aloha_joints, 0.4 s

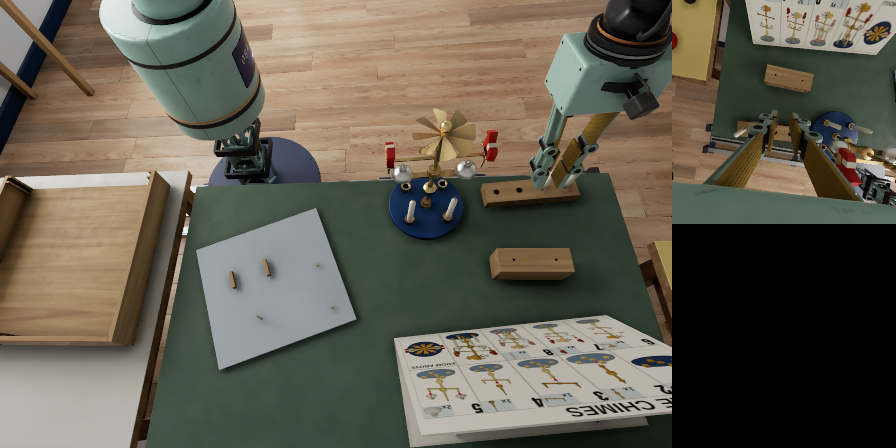R joints 26 48 94 -17 35 74, 782 -433 995, 0 -18 -98, -100 -6 1, 24. Torso joints 239. Camera 466 -801 1602, -10 41 -91, 99 3 -10
[0.459, 0.836, 1.638, -0.291, 0.605, 1.290, 0.14, 0.239]

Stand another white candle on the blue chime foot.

[0.268, 0.885, 1.709, -0.838, 0.559, 1.965, 0.14, 0.239]
